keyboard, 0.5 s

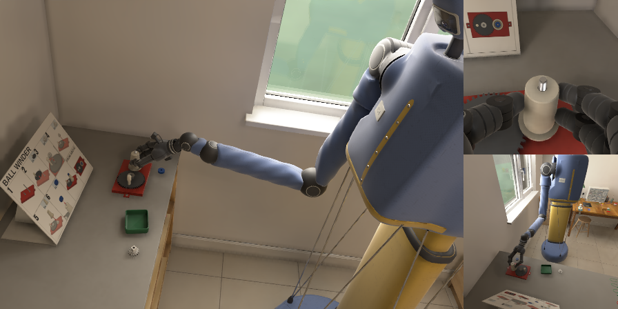R -236 1155 1398, -80 57 19, 23 0 97, 31, tips 0 -28 177, 15 25 178, -15 27 178. Base. Camera 1237, 9 61 79, 99 -14 0

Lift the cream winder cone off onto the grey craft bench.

> r20 x16 thumb 0 4 -1 index 0 -4 -1 middle 0 -3 -1
